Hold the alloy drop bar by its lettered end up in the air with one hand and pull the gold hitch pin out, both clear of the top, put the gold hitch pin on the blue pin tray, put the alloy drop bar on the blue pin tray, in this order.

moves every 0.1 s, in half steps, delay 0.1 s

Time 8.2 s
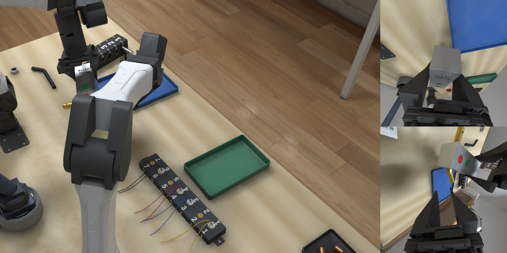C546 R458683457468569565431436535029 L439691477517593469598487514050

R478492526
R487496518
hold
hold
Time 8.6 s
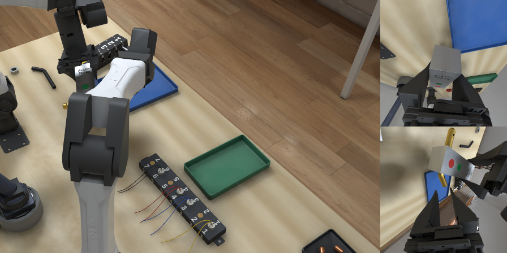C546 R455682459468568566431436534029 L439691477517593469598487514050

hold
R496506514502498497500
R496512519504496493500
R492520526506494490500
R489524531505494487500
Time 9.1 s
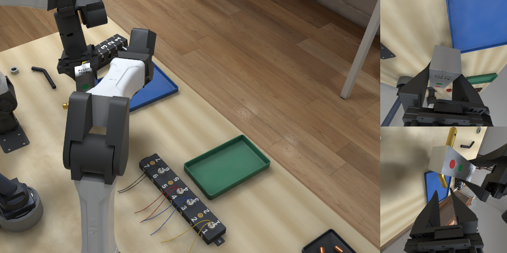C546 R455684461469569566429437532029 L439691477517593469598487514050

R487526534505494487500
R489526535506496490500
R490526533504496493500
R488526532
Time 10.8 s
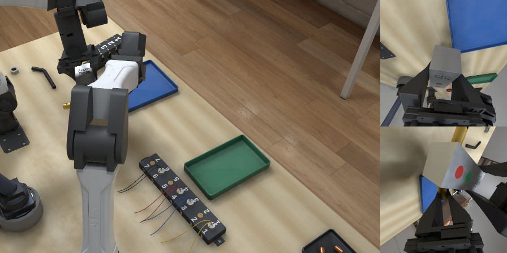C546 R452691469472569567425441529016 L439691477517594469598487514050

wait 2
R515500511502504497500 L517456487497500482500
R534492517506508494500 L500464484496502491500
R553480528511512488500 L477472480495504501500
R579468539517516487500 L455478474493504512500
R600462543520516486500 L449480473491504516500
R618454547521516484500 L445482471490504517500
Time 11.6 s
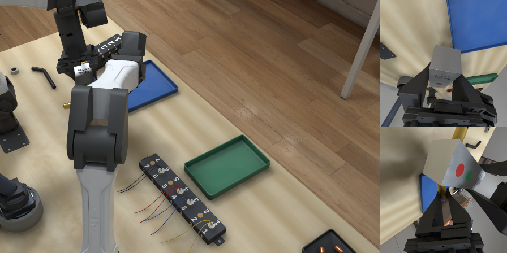C546 R455691470473569567425441529016 L437691477515594470598489514050

R628448546521516484500
R631446545 L450480471489504515500
R623448543520512489500 L461478475492502509500
R612452539518510492500 L474476478493502505500
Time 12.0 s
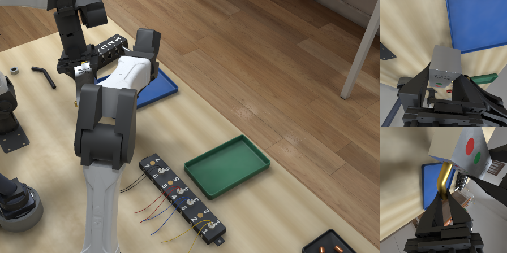C546 R463690472472569567424441529016 L438691477516594470598488514050

R601456533515506495500 L487474483494500499500
R578464524509502501500 L508468486495500488500
R548470521506496506500 L526464492498500480500
R524478514504492509500 L535462495498500476500
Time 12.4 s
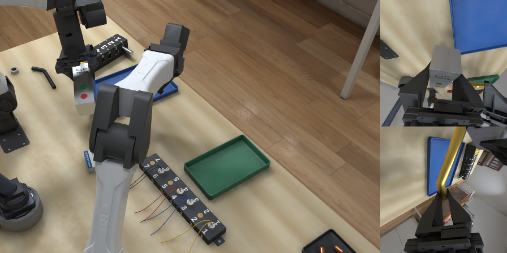C546 R479687474475568569424442530016 L437691477515594470598489514050

R511482509504492509500 L537460496
R506482506502494508500 L536460493498500476500
L534460494
R502478508506498506500
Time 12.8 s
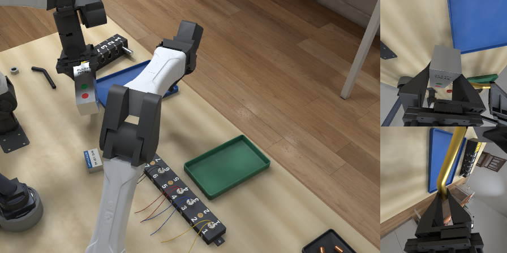C546 R482687475471569566424441529016 L438691477516594470598488515050

L534460494
R500480507
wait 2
R495490513506504506500 L518466492498502480500
R490500522503510506500 L503470488496502484500
R486508533500520507500 L485468482
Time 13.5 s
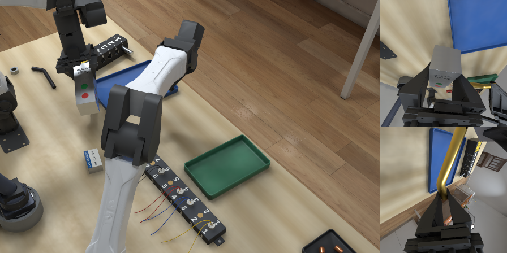C546 R481687476473569567426441531016 L437691477516594470598488514050

R477510544500528507500 L468468479
R466514552499534509500 L465470477495500485500
R461518556498536511500 L469472478
R460526553496540511500 L484474479
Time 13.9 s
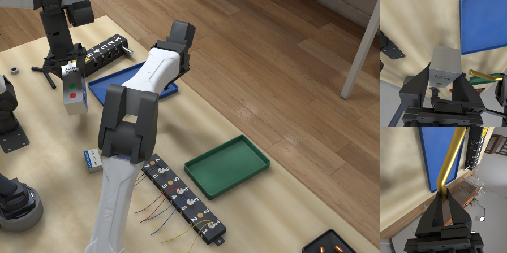C546 R478691483485571569435440547016 L428689475516594470598488514050

R463528552493540512500 L497474485
R467518557497542510500 L509476489
R471504562501540510500
R474494557505534507500
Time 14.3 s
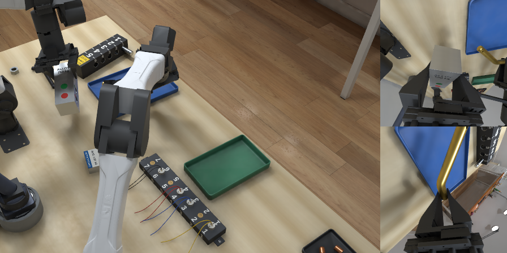C546 R473701490501577563456443569016 L425689475516594470598488514050

R476490551506526506500
R479488536506518506500
R482486527
R488482521509506505500
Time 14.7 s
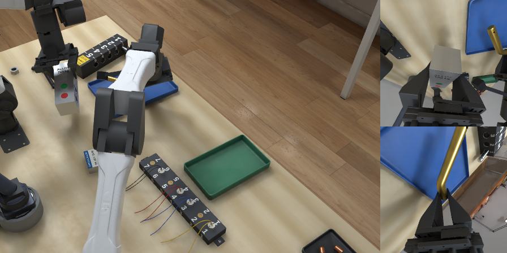C546 R471703494507578562463444574016 L425689475516594470598488514050

hold
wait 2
R487476518511500504500
R486478517513498505500
R484494516
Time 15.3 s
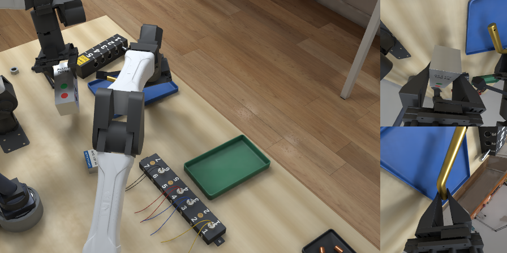C546 R471703494507578562464444575016 L425689475516594470598488514050

R481508510510498506500
R481510505508498507500
R482504508509498505500
R484496512510498506500
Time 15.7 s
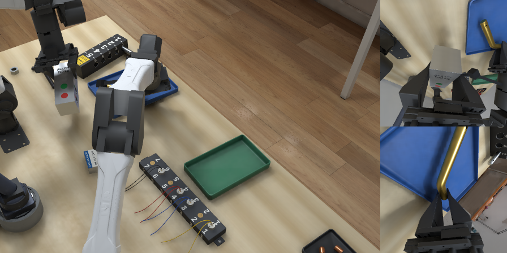C546 R470713492506580559464446576016 L425689475516594470598488515050

R486494513511498504500
R489502507505498503500
R490510501
R489512498
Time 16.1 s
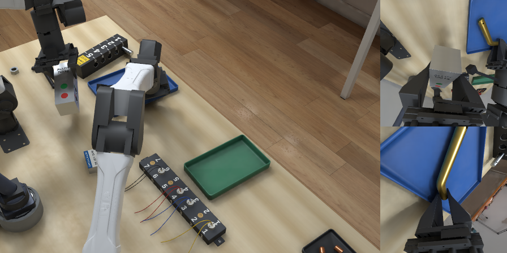C546 R470714493506578562464444575016 L425689475516594470598488515050

hold
R490512497498500503500
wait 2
R489510498496500502506
R489508498495500504513
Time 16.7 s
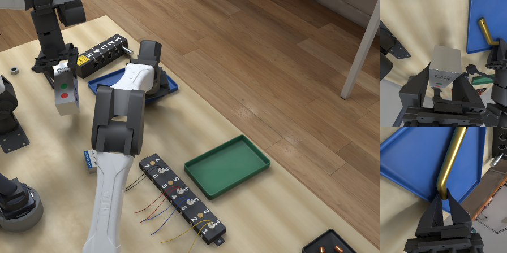C546 R469714493506578562464443574016 L425689475516594470598488515050

R488506500
R489514498
hold
hold
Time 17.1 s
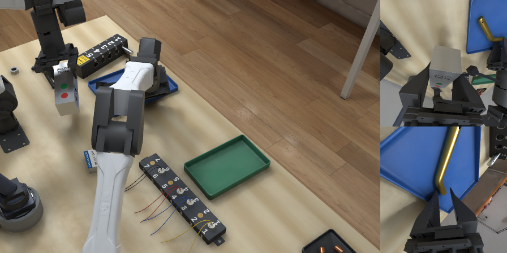C546 R469713494505578562465443575029 L425689475516594470598488515050

hold
R491500492
R489488487497498501500
R491466483
R492444482500500500500
R495418481
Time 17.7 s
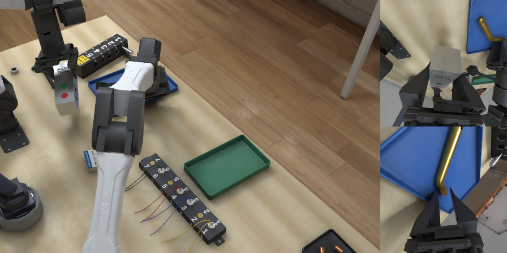C546 R469712493505580560465445576029 L425689475516594470598488515050

R500400479505498499503
R506406469500498500500
R512418459498496499505
R529434441496496500500
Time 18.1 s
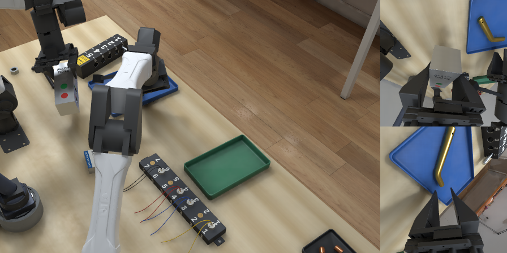C546 R470699487505581558464447577037 L425689475516594470598488515050

R552446422495496501507
R565466403490496501500
R567482396488496500507
R563490391486494501500
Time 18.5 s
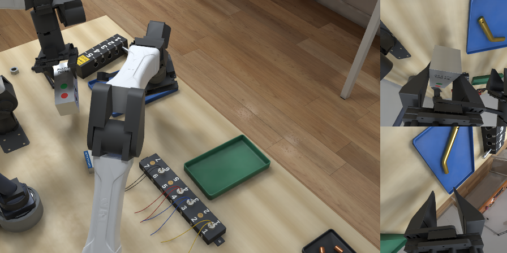C546 R479693474504583556462450578051 L425689475516594470598488515050

R558490388486494501507
R558488388486492501500 L521478491
R556486391487494502508 L524478491493500484500
R559486389487494502500 L531476495494498483500
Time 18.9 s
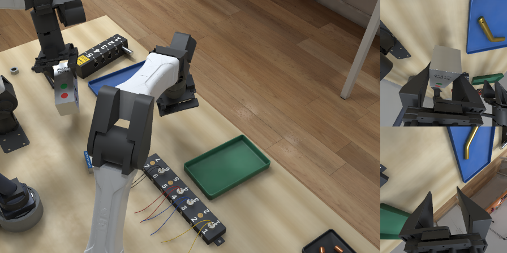C546 R490693455502588548459457581066 L425689475516594470598488515050

R561486383487494502506 L539474500492494482500
R560488387487494502500 L549474507493488480500
R554490397489494503503 L560472516493482480500
R543490414492494502500 L574472529492474477500
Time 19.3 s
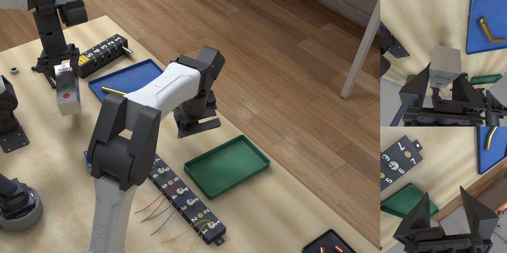C546 R502692436501591540457464583075 L427690476517593468597489520050

R529490429494496503500 L585472540491466476500
R515490453496496502500 L590474547492462474500
R506492473 L591472550492460474500
L593470551490460473500
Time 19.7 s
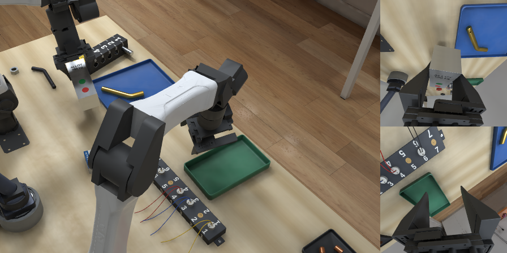C546 R508691425500593537455467583075 L436691483525592470591488540050

R496494491499500502500 L598470554490458473500
L600468555491460472500
L599466552491462472500
L600464555492462470500
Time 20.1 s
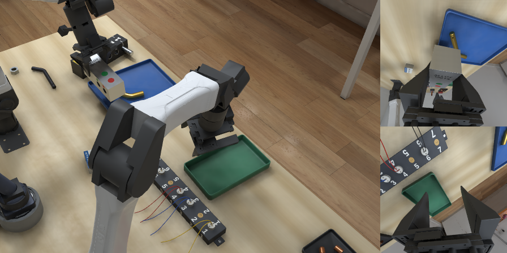C546 R508692424499593536455468583075 L446694492534590473576490564050

L603460557494460471500
L605458563496460470500
L604454564497462468500
L603452566500464468500
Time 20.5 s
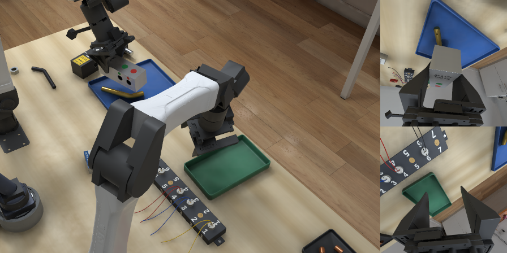C546 R508691424499593536455468583075 L456696501541589479556494583050

L601448565500464468500
L595444559503470467500
L583440552505478468500
L571438541507486467500
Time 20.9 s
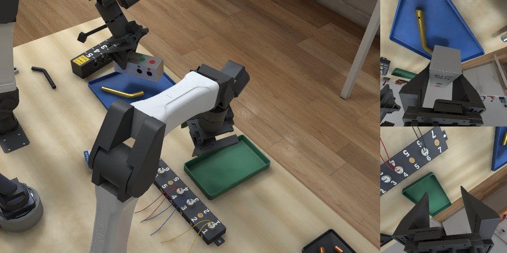C546 R508691424499593536455468583075 L465698508546588485536498593050

L563436531
L558434527511498469500
hold
hold
